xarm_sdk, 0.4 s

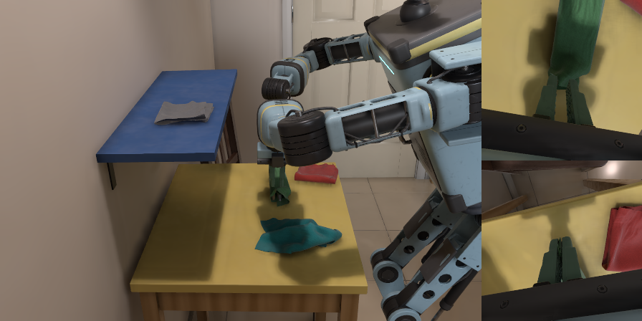R 442 -219 64, 2 1 -100, -100 0 -2, 4. L 437 -5 65, 2 -11 -99, -100 0 -2, 14. Base. Camera 435 1187 715, 8 -90 -44, -100 -6 -5
right.set_servo_cartesian([442.2, -219.2, 63.7, -178.9, 0.6, -90.1])
right.set_gripper_position(29)
left.set_servo_cartesian([437.2, -4.7, 65.1, -179.0, -6.3, -89.8])
left.set_gripper_position(109)
base.move(0.0, 0.0, 0.0)

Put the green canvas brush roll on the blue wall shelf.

right.set_servo_cartesian([442.2, -218.9, 92.8, -178.4, 0.6, -90.1])
left.set_servo_cartesian([436.8, -5.0, 93.2, -178.6, -6.3, -89.9])
left.set_gripper_position(39)
base.move(0.1, 0.0, 0.0)
